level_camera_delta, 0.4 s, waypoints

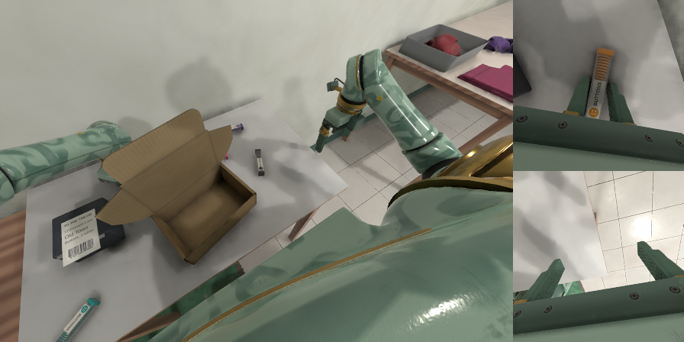R 240 429 393, 2 100 -3, 85 0 53, 110. L -438 520 307, -41 91 2, 6 1 100, 28. Base. Camera 536, 0 84 54, 100 0 0

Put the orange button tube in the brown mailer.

R500500500 L501486500500500500488 B500500500
